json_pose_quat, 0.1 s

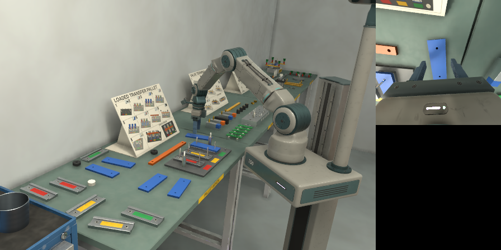R 171 -610 46, 0 0 -100, -62 -78 0, 63. Base. Camera 944 1000 691, -38 -86 -33, -92 39 7
{"arm": {"position": [0.171, -0.610, 0.046], "rotation": [0.000, -0.944, 0.331, -0.001], "gripper": 0.063}, "base": [0.000, 0.000, 0.000]}

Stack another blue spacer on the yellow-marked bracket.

{"arm": {"position": [0.172, -0.610, 0.047], "rotation": [0.000, -0.943, 0.333, 0.001]}}
